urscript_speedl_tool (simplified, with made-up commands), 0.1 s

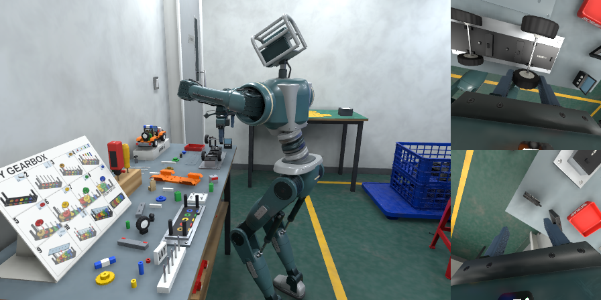R 10 365 1825, 0 100 0, -76 0 -64, 72. L -24 390 1598, -1 100 0, 13 0 99, 50. Base. Camera 1298, 0 27 96, 100 1 0

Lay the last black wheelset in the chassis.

right: speedl(in_tool([0.000, 0.000, 0.000, 0.00, 0.00, 0.00]), a=5)
right: rq_move(88)
left: speedl(in_tool([-0.013, 0.013, 0.037, 0.00, 0.00, 0.00]), a=5)
left: rq_move(160)
set_base([0.000, 0.000, 0.00])
